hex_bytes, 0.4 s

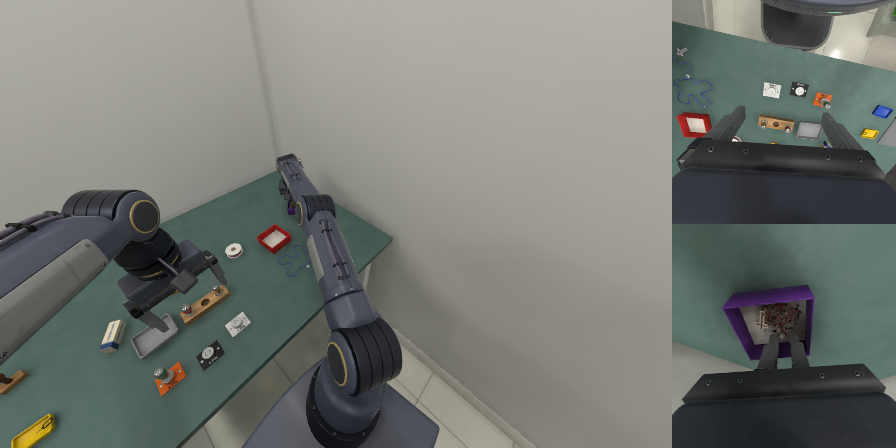R -176 629 794, -1 96 29, -100 0 -3, 16. L -280 416 210, 0 100 0, -61 0 -79, 110. Camera 658, 0 70 71, 100 0 0

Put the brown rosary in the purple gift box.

8008057F9800800800C76800800800800800800000
